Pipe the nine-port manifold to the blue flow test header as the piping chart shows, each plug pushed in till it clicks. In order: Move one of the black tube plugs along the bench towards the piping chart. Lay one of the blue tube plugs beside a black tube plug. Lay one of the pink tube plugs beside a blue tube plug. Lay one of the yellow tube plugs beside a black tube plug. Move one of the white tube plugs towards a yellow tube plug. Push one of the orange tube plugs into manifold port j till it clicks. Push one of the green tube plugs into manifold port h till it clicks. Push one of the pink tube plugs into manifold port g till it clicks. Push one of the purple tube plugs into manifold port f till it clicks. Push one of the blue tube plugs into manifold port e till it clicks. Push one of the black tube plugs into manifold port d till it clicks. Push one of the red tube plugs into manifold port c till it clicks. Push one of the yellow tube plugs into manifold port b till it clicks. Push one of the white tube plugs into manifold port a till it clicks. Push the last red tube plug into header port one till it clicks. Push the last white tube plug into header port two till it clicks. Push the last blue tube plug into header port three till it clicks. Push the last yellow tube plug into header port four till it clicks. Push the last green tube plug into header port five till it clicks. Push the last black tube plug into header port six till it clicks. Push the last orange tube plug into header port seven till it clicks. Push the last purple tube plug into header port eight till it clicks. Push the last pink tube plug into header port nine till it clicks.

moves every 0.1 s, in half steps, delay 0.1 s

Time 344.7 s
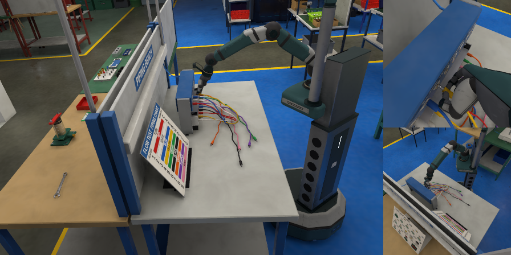C534 R491698635462574444494559581001t519535606i519557607m506546563e597610632

Rt502514493i503486491m500500499
R504498500t502510496i502490494m500500498
Rt502507497i502492495m500500499
hold
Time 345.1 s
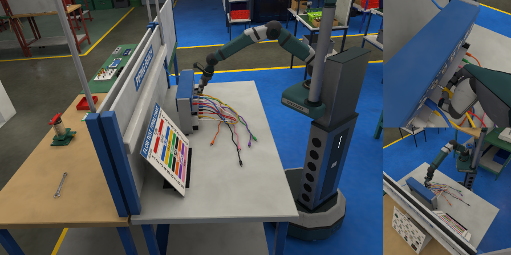C534 R492698636462574444494559581002t519535606i519557608m506546561e597609632

Rm500500501
hold
hold
hold
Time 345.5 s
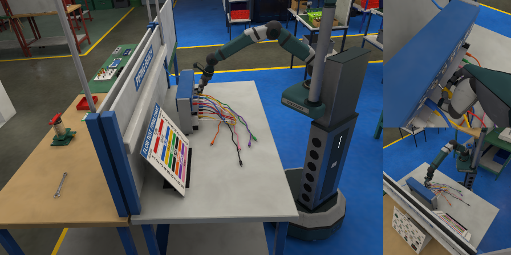C534 R492698636462574444494559581002t520534606i519557608m506546562e597609632

hold
hold
R500500500502494494500
R500498502503488486500
R500498502503486482500
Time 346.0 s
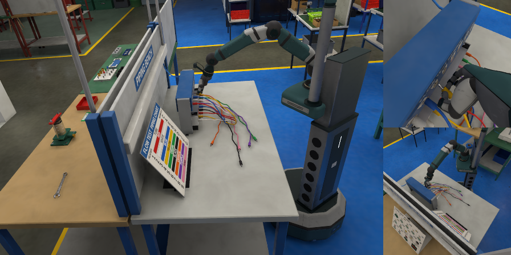C534 R492698635466575443493558581002t520534606i519557608m506546562e596611632

R500500502503484482500
R500500500501484484500
R500500500501486484500
hold
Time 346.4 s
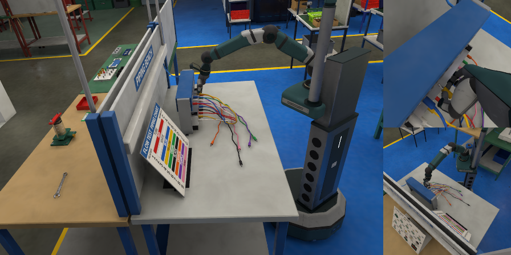C534 R492698636482579442492558581002t520534606i519557608m506546562e592617633

hold
hold
hold
hold
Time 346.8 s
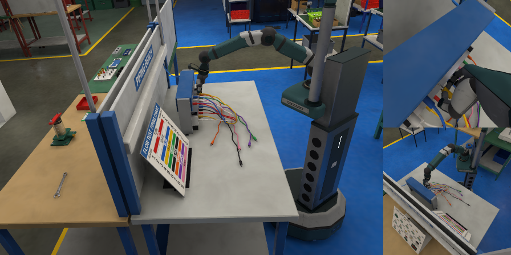C534 R492698636485580441491558581002t520534606i519557608m506546562e591617633

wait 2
R498498502
R494500502
R492500501
R492500501
